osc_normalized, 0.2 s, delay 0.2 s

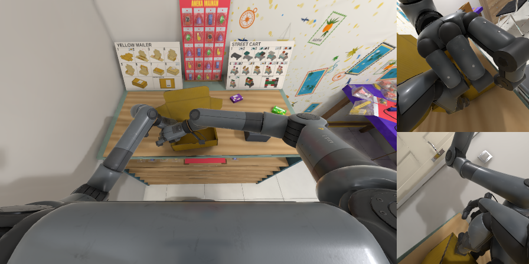R 417 162 92, 1 51 -86, -34 81 47, 18, tips 16 24 108, 26 72 109, 6 44 75, -13 40 67. L 488 138 48, 1 0 -100, -17 99 0, 7, tips 16 -35 123, 24 -57 124, 6 -58 123, -14 -59 121. Base. Head 0 58. Camera 113 -1 676, 53 0 -85, 0 -100 0

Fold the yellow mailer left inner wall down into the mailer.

[0.000, 0.000, 0.000, 0.000, 0.000, 0.000, 0.31, 0.003, 0.018, -0.008, 0.000, 0.000, 0.000, 0.000, 0.000, 0.000, 0.000, 0.000, 0.000, 0.000, 0.000, 0.000, 0.000, 0.000, 0.000, 0.99, 0.000, 0.000, 0.000, 0.000, 0.000, 0.000, 0.000, 0.000, 0.000, 0.000, 0.000, 0.000, 0.000, 0.000, 0.000, 0.000, 0.000]
